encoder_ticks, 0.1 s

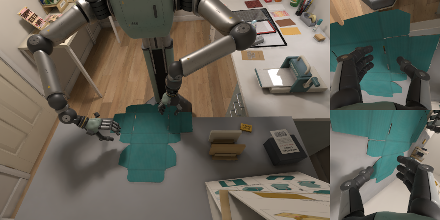R joints 82 48 -111 78 -28 36 23, 612 -179 902, 8 73 -67, -36 65 67, 55, tips 0 -37 145, 23 36 146, 0 36 146, -23 36 146. L joints 83 37 -104 113 -65 -13 58, 455 106 877, 7 -17 -98, 25 96 -15, 55, tips 0 37 145, 23 -35 147, 0 -35 147, -23 -35 147. Torso joints 788. Base. Camera 981 195 1666, -56 -12 -82, -5 99 -11
2979,2590,785,2931,1724,2456,2314,55,0,-37,145,23,36,146,0,36,146,-23,36,146,2990,2473,866,3334,1313,1895,2711,55,0,37,145,23,-35,147,0,-35,147,-23,-35,147,788,0,0,2048

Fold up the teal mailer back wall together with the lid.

2902,2572,861,2833,1775,2541,2412,55,0,-37,145,23,36,147,0,36,147,-23,36,147,2999,2353,845,3337,1230,1894,2974,55,0,37,145,23,-36,147,0,-36,147,-23,-36,147,791,0,0,2048
